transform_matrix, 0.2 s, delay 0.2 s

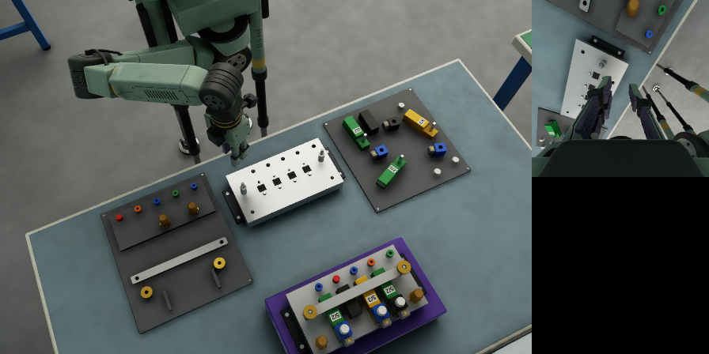R 534 -106 162, 0 0 -100, -91 -42 0, 28. Base. Camera 1079 -246 1149, -41 17 -90, 41 91 -2
matrix: 0.420 -0.908 -0.001 0.534 -0.908 -0.420 0.002 -0.106 -0.003 0.000 -1.000 0.162; gripper: 0.028
base: 0.000 0.000 0.000

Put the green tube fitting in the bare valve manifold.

matrix: 0.421 -0.907 -0.004 0.513 -0.907 -0.421 -0.003 -0.215 0.001 0.005 -1.000 0.122
